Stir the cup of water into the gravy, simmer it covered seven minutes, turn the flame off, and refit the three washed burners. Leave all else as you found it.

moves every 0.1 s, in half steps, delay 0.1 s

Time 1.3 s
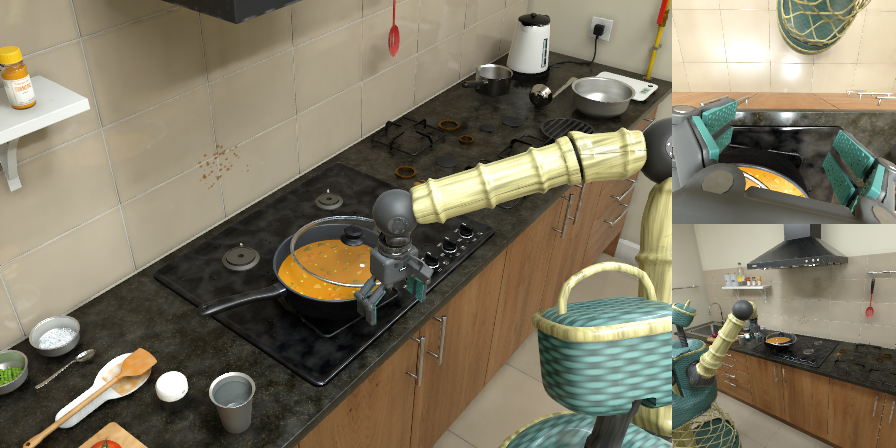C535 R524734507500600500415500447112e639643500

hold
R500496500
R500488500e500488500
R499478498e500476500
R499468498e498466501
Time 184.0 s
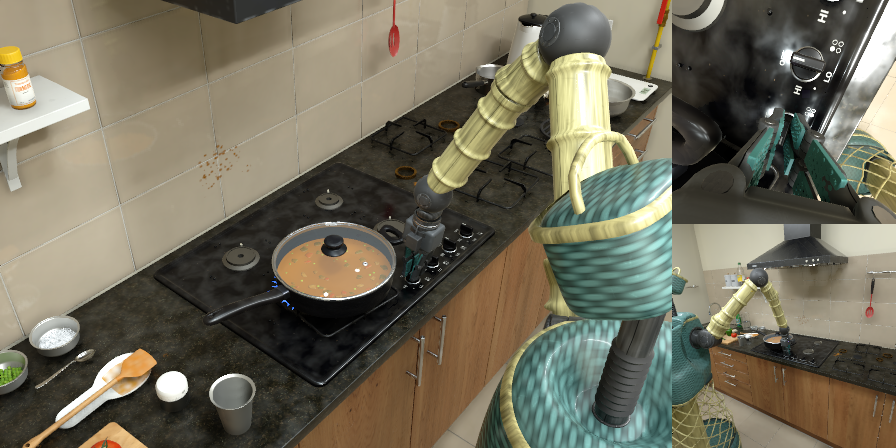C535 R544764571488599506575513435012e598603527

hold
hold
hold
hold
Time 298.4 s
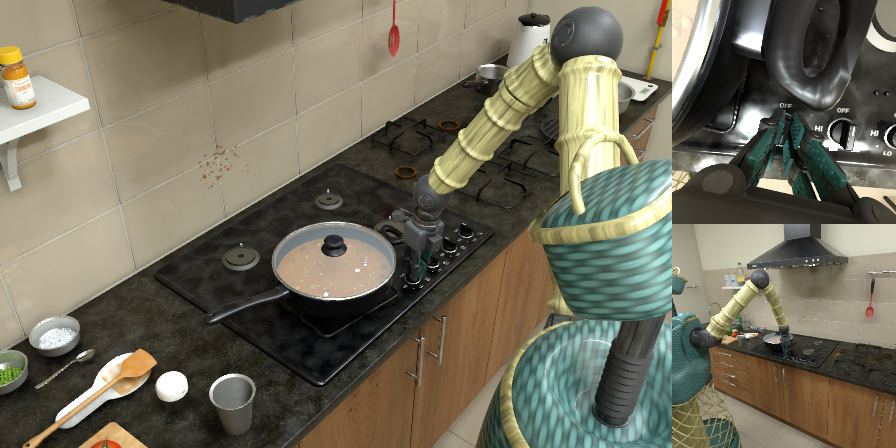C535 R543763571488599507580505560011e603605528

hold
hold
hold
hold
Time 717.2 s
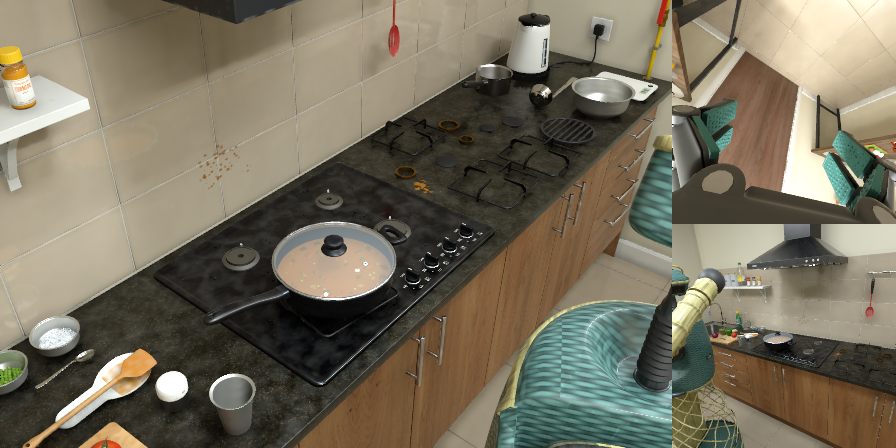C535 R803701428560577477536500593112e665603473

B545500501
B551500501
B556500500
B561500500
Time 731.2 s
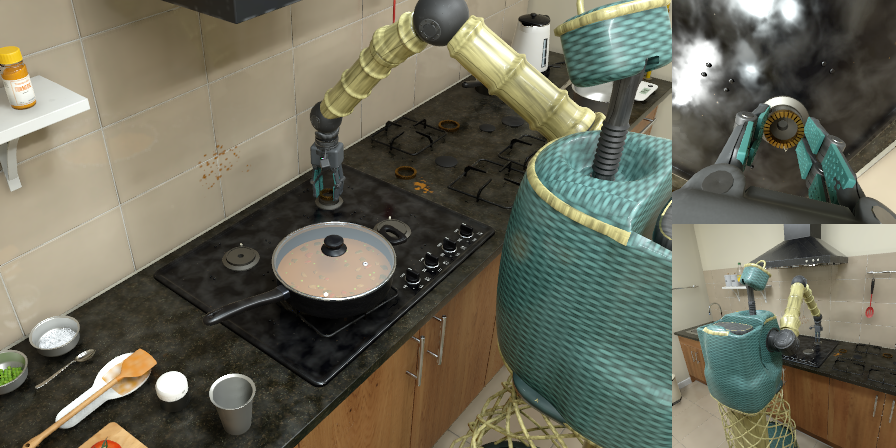C535 R491761660500600500407500536047e552619600

hold
hold
hold
hold
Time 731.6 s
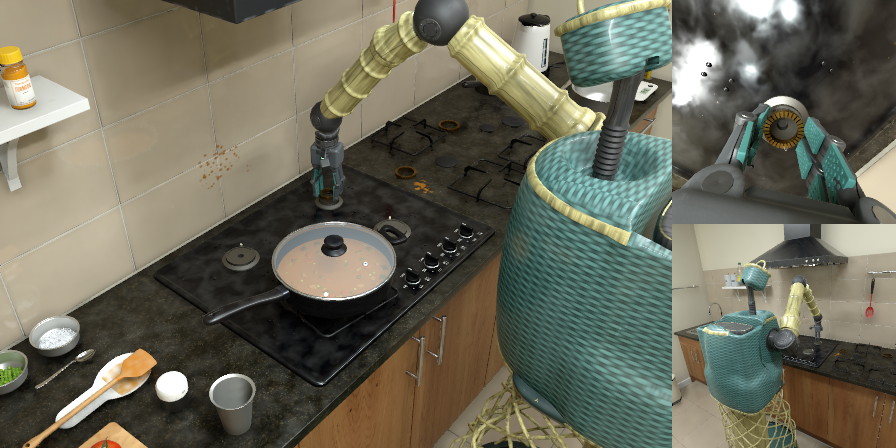C535 R491761660500600500407500536047e553619600

hold
hold
hold
hold
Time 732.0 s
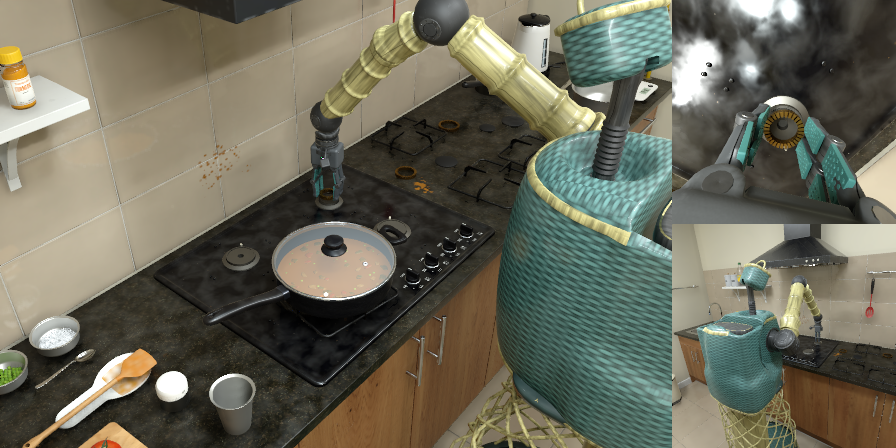C535 R491761660500600500407500536047e552619600

hold
R503506500
R503512500
R503516500
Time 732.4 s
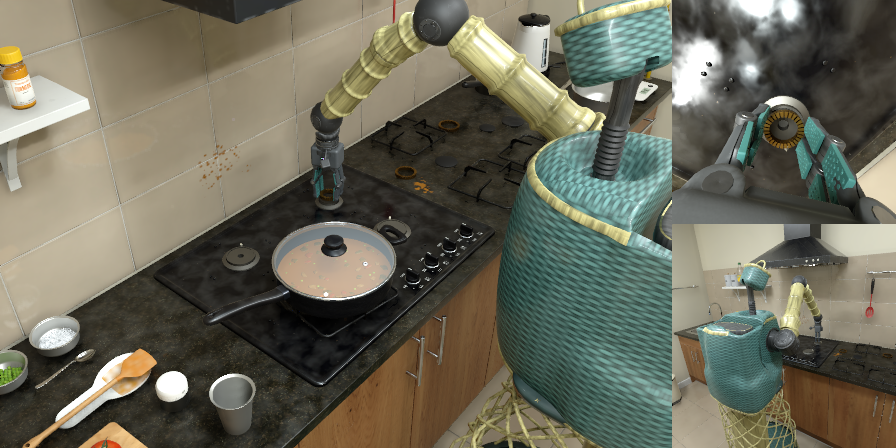C535 R491762660500600500407500536047e552619601

R501514502
hold
hold
hold
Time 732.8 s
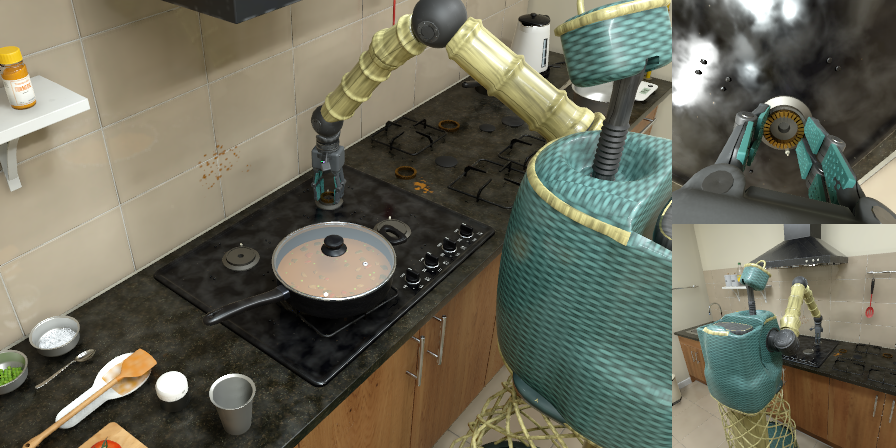C535 R492764660500600500407500536047e552620602

hold
hold
hold
hold
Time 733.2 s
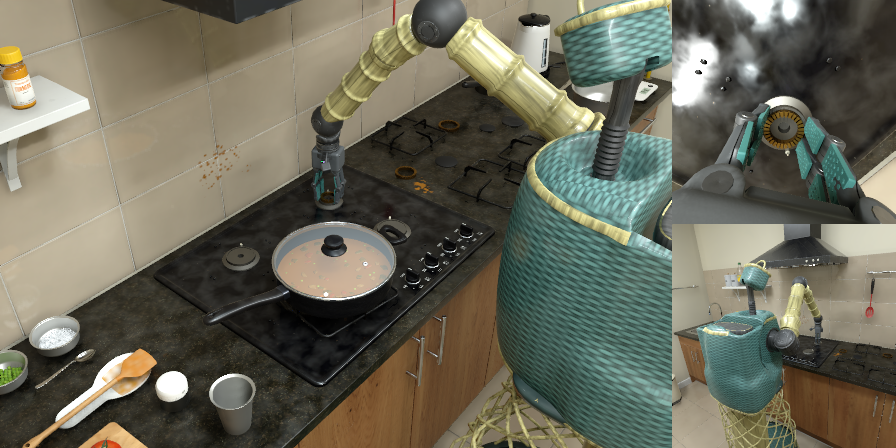C535 R492764660500600500407500536047e552620602

R499500498500500500515
hold
hold
hold
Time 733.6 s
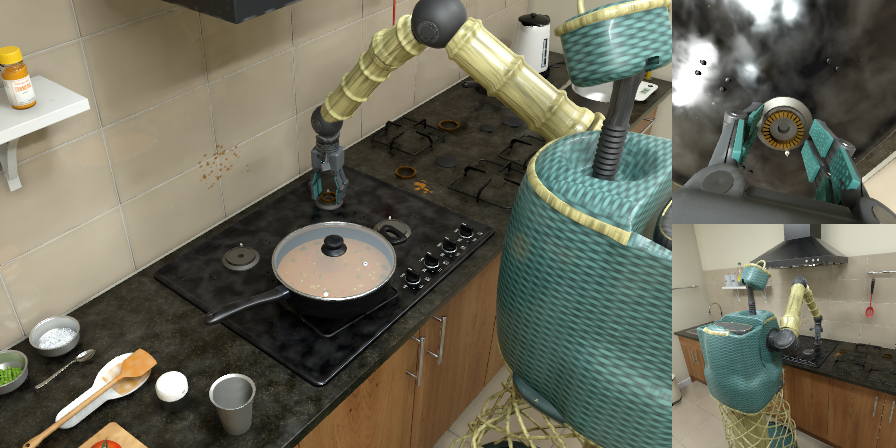C535 R491764660500600500407500536062e552620602

R502500499
hold
R500500500
hold
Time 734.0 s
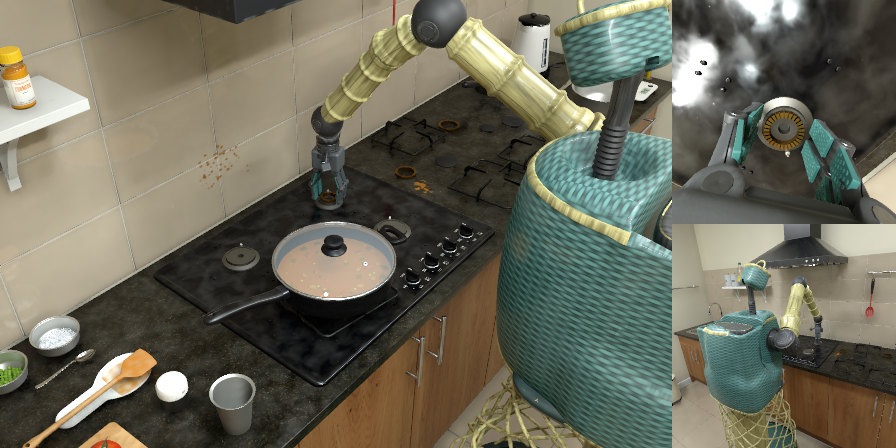C535 R492764660500600500407500536062e552620602

hold
R501480502
R508464507500500500517
R538464529
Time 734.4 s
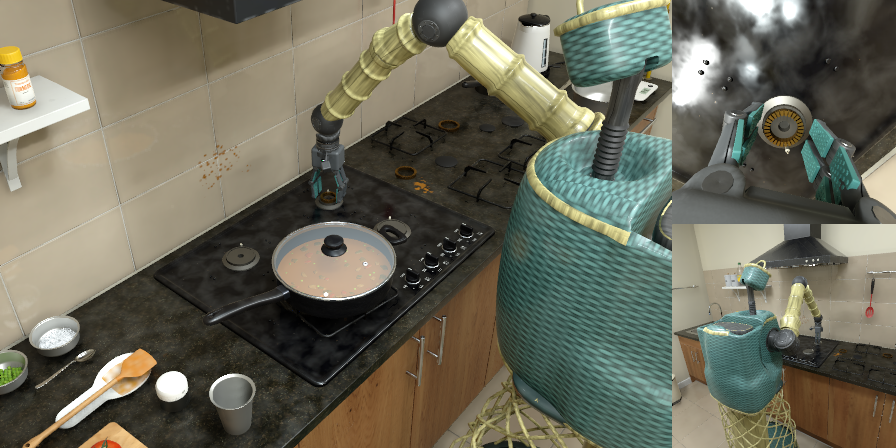C535 R492762660500600500407500536062e552620601

R568476554
R592488575
R602494585
R605494585
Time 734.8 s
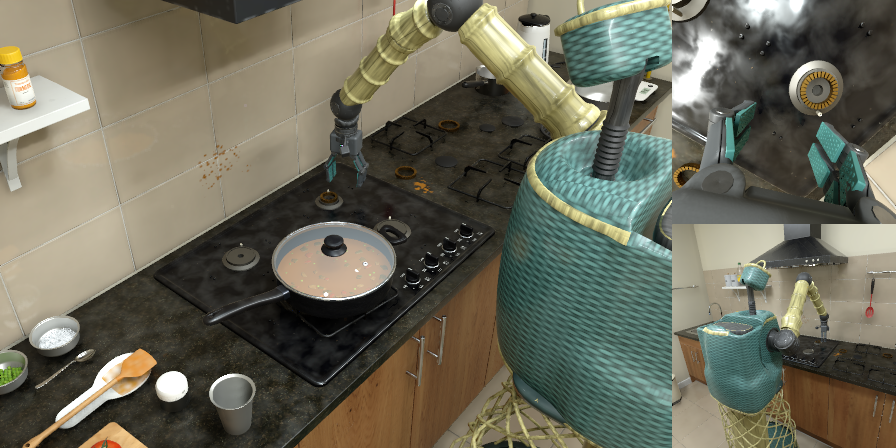C535 R507757673500600500407500536079e560614608

R604492584
R605494583
R605496585
R606494587
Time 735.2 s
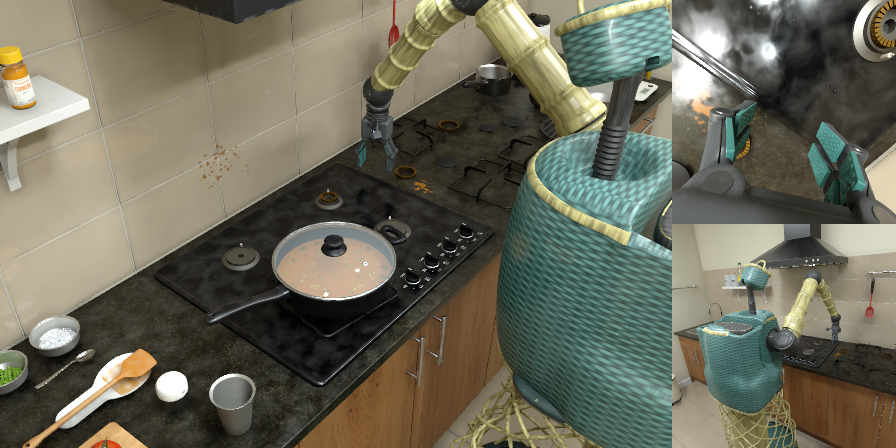C535 R527756688500600500407500536079e574610622

R605494585
R605494585
R605494585
R605494585
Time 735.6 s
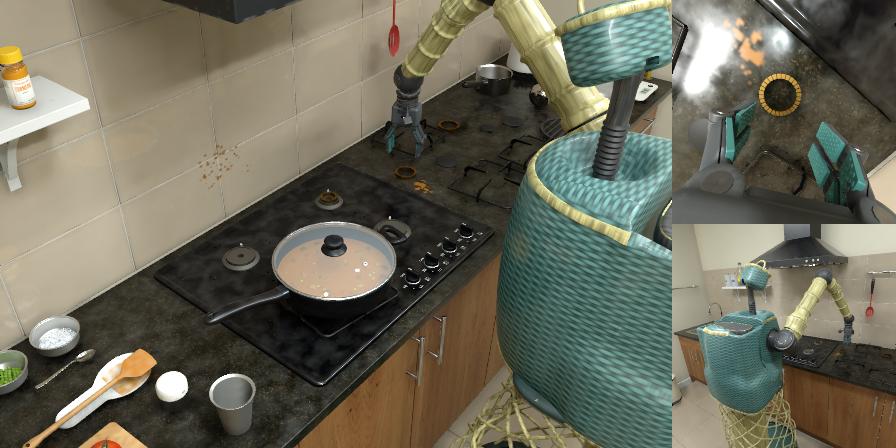C535 R550755707499600499407500536079e588610635

R604494584
R604496584e571514551
R605498585e571518551
R605504585e568524551
